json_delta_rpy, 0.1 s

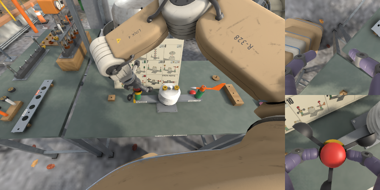R 440 -141 148, 28 -35 -90, -77 -64 1, 41, tips 0 -29 129, 0 28 130. L 322 409 253, 0 0 -100, 94 34 0, 56, tips 0 37 146, 0 -36 146. Base. Camera 85 -24 599, 55 -22 -81, -37 -93 0

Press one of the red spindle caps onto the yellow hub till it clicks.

{"right": {"position": {"x": -0.1, "y": 0.0, "z": 1.7}, "rotation": {"roll": 0.3, "pitch": 0.2, "yaw": 0.0}, "grip": 0.34}}
